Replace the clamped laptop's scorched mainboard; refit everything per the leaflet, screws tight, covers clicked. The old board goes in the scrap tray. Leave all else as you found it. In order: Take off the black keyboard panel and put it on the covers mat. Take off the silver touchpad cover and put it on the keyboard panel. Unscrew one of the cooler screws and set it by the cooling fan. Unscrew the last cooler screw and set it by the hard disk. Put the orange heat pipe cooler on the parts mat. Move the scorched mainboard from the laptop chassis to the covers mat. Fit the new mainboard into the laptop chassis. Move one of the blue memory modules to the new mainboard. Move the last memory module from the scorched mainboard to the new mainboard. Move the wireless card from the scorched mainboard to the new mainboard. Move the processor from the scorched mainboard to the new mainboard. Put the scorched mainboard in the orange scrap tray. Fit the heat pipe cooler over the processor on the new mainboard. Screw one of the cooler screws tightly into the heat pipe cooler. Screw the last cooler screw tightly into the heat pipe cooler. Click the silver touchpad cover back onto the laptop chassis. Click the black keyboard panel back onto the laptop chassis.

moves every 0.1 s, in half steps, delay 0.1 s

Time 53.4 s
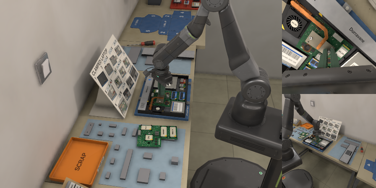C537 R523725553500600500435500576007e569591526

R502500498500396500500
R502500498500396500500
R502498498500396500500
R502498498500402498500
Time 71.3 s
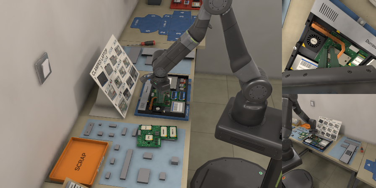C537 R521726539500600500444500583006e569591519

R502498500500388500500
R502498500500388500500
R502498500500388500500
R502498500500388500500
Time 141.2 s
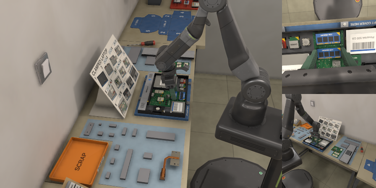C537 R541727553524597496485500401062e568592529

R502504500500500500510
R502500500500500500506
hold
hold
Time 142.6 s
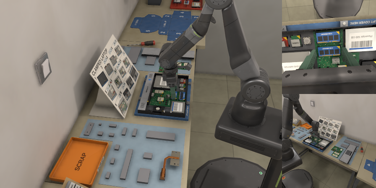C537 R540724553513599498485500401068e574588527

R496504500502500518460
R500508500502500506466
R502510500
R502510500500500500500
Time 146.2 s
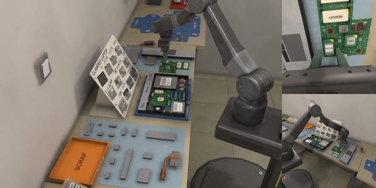C537 R534729643500600500484500401036e568615578

hold
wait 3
R500498496
hold
hold
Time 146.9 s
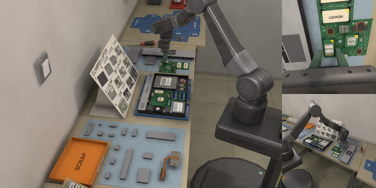C537 R534729643500600500484500401036e568615578

hold
R500504498
R500510498
R500514498
R502512498
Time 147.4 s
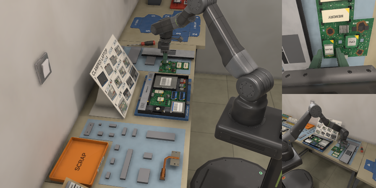C537 R533731643500600500484500401036e568615578

R502508496
hold
R500498498
R500496500500500502465
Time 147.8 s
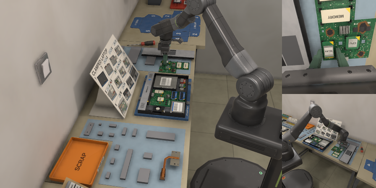C537 R534733643500600500484500401036e567616578

hold
R500498498
hold
hold
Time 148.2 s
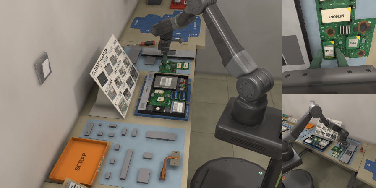C537 R533733643500600500484500401028e567616578

hold
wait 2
R502484498
R500468492
R496452474
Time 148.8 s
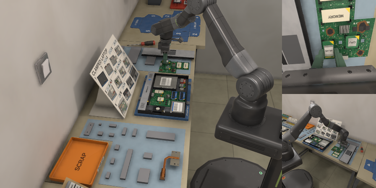C537 R533731643500600500484500401027e568616578

R492446450
R488458424
R484478406
R482492396
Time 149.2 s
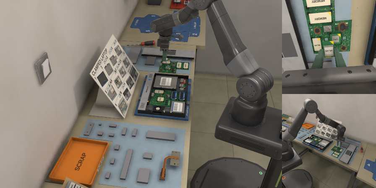C537 R531722631499600500484500401027e570607570

R482496396
R482498396
R482498396
R482498396
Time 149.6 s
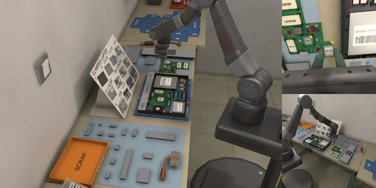C537 R527721608500600501484501401027e570600557

R484498396
R484500396498498500500
R482498398
R482498398
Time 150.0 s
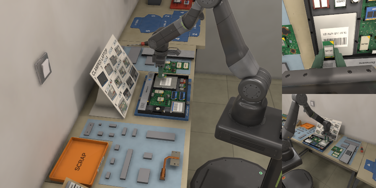C537 R523721586500600500484500401027e570595544

R484500400500500500500
R486506410
R488512426
R494518456
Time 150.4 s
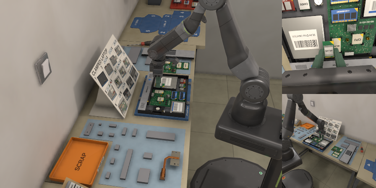C537 R520722566500600501484501401027e569592533

R498520482
R500514496
R502504498
hold
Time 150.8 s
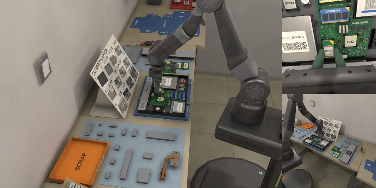C537 R519726562500600500484500401027e566593531

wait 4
R502500502
hold
hold
hold
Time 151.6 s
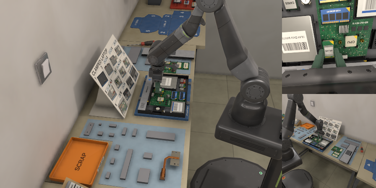C537 R519726562500600500484500401027e566593531

R502504500
R502508500
R502508500
R502506500
R502504500
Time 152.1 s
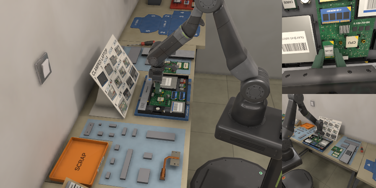C537 R519727562500600500484500401027e565594532

hold
hold
R502498498
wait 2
R502500500
R502504500
R502508500
R502512500
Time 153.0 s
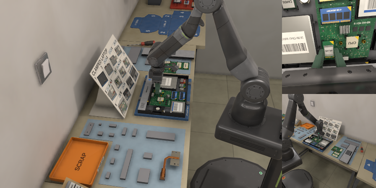C537 R519728562500600500484500401027e565594532

R502518500
R502522500
R502526500
hold
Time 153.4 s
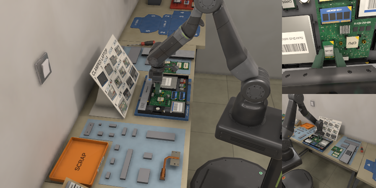C537 R519728562500600500484500401027e564595532

hold
R502514500
R502504500500500498510
R502502500500500498507
R502500500
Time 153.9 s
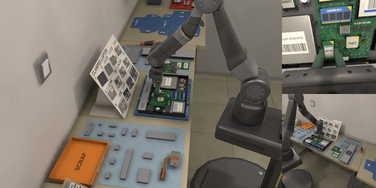C537 R519728562500600500484500401027e565595532

hold
hold
hold
hold
hold
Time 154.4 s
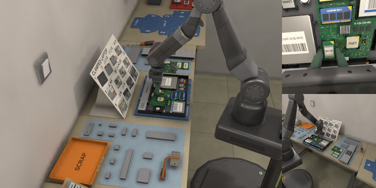C537 R519728562501600500484500401034e565595532

R502488500
R504478498
R508478498
R512488498500500502473
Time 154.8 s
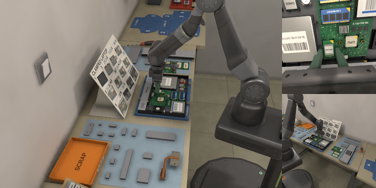C537 R520725562500600500484500401034e567593531

R510498500
R504506500
R500510500
R500512498
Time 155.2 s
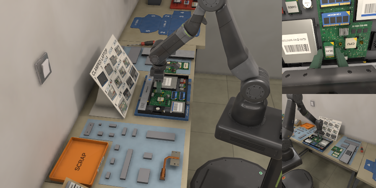C537 R521725562500600501484501401029e568593531

R500516494
R502512498
R502512500
R502516500
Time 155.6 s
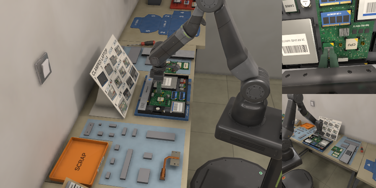C537 R521727562500600500484500401004e566593531

R502522500
R502526500
hold
hold
R502514500
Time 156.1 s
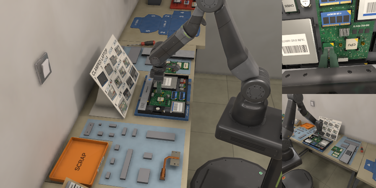C537 R521727562499600500485500401004e566594531

R502500500500502498500
R504482504500504498500
R506466514500510500500
R510464532500522502500
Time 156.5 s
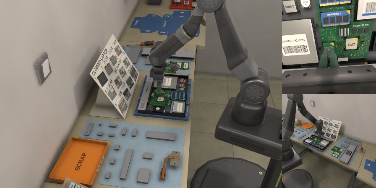C537 R521726562501600500483500401004e567593531

R514474550500536500537
R518486572500550500500
R522494588500560500500
R526498594500566500500
